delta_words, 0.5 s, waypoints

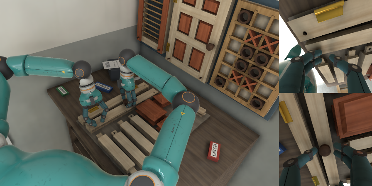R -20 675 734, 1 100 0, 52 -1 -85, 41, tips 0 -30 145, 12 29 146, -12 29 146. L -137 684 610, 23 95 -23, 91 -11 41, 18, tips 0 18 146, 12 -17 146, -12 -17 147. Base. Camera 742, 4 65 76, 100 -6 0

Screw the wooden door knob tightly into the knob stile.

R right 1 away 1 tipaway 0 close 8t500504500i500496500m500496500 L right 1 down 4 away 1 tipaway 0 open 1t500500500i500499501m500500500 B500500500
